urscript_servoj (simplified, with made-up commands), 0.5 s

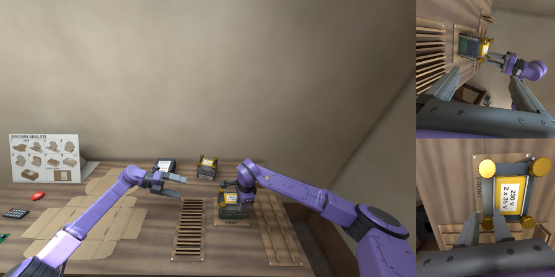R joints 62 54 111 110 37 114 -75, 475 -215 968, 0 0 -100, 100 -1 0, 29. L joints 53 33 126 75 100 85 -13, 553 42 1036, -16 -93 -34, -6 -34 94, 94. Torso joints 830. Base. Camera 140 -11 1565, 82 -14 -56, -16 -99 0
right: servoj([1.0898, 0.9455, 1.9351, 1.9132, 0.6498, 1.9866, -1.3016])
right: rq_move(177)
left: servoj([0.9232, 0.5770, 2.1973, 1.3093, 1.7456, 1.4777, -0.2315])
left: rq_move(0)
set_torso([0.830])
set_base([0.000, 0.000, 0.0000])

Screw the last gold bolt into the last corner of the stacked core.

right: servoj([1.0942, 0.9671, 1.9312, 1.8923, 0.6626, 1.9830, -1.3363])
right: rq_move(254)
left: servoj([0.9243, 0.5737, 2.1957, 1.3083, 1.7436, 1.4752, -0.2286])
set_base([0.000, 0.000, -0.0011])
